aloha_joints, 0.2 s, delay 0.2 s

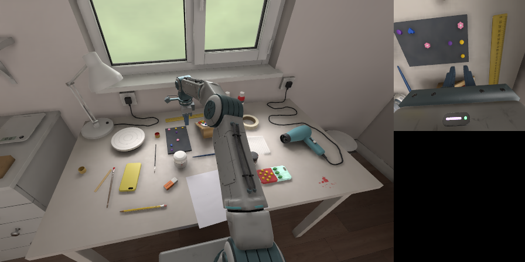R joints 7 61 27 50 -24 73 104, 744 45 814, -1 0 -100, 100 0 -1, 20. Torso joints 403. Base. Head -11 42. Camera 6 134 1420, 72 -14 -67, -20 -98 0
[0.125, 1.067, 0.474, 0.881, -0.425, 1.282, 1.819, 0.18, 0.403, 0.000, 0.000, 0.000, -0.197, 0.740]

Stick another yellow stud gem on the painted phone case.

[0.090, 1.123, 0.461, 0.805, -0.431, 1.286, 1.823, 0.18, 0.403, 0.000, 0.000, 0.000, -0.197, 0.740]
